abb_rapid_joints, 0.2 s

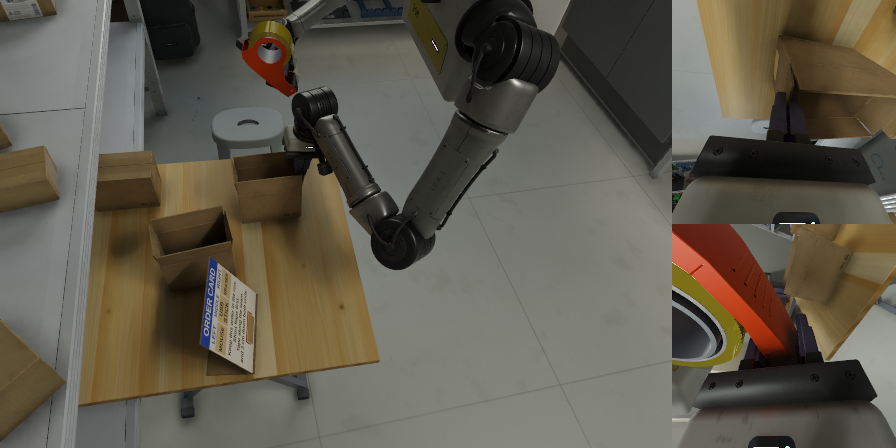R joints -4 54 -28 104 146 -52 132, 360 -233 280, 18 98 -5, 45 -13 -88, 30. L joints 21 18 -57 121 22 -111 -24, 343 48 242, 16 0 -99, 99 1 16, 1. Torso joints 235. Base. Camera 485 826 1079, -18 -57 -80, -98 21 7
T_ROB_R: MoveAbsJ [-4.1,54.4,-28.2,103.7,146.0,-51.7,132.5], vmax, fine, tool0;
T_ROB_R: g_MoveTo 29.9;
T_ROB_L: MoveAbsJ [21.4,18.4,-57.4,120.8,21.7,-110.6,-24.3], vmax, fine, tool0;
T_ROB_L: g_MoveTo 1.3;
Set_torso [234.9];
Set_base [0.0,0.0,0.0];

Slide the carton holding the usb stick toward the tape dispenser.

T_ROB_R: MoveAbsJ [0.7,53.0,-30.9,103.1,144.8,-50.4,137.4], vmax, fine, tool0;
T_ROB_R: g_MoveTo 0.0;
T_ROB_L: MoveAbsJ [19.8,16.8,-62.2,123.8,19.1,-112.3,-23.5], vmax, fine, tool0;
T_ROB_L: g_MoveTo 0.0;
Set_base [-0.1,0.0,0.0];
